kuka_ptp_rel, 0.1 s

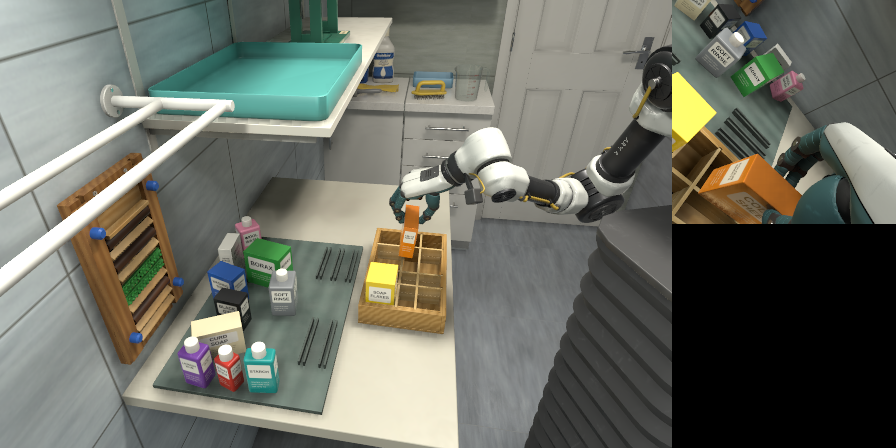R joints -11 27 131 -7 -85 27, 365 -384 175, 3 -29 -96, 94 -32 12, 26, tips 15 27 124, 23 67 125, 6 67 125, -10 42 56, -22 41 51. Torso joints 437. Base. Camera 657 422 696, -13 -83 -54, -99 17 -2

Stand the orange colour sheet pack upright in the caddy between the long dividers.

PTP_REL {A1 -0.75, A2 -0.96, A3 -0.91, A4 -1.16, A5 0.99, A6 0.24}
GRIP(10.9)
